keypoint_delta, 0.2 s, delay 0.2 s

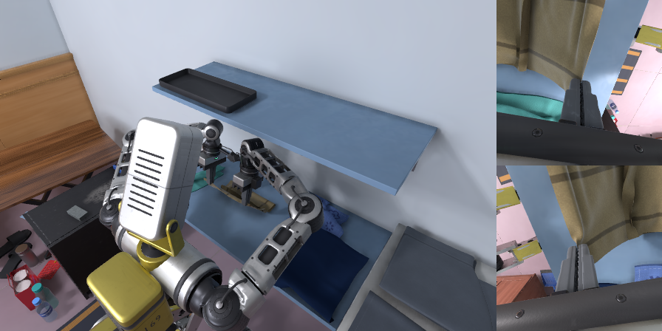R -29 756 739, -13 98 -16, 64 21 74, 2. L -164 752 849, -13 98 -16, -64 -21 -74, 2. Base. Camera 873, -2 63 78, 100 3 0

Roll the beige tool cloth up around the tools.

R503499503503501505498499498 L505500505502501504496499497 B500500500
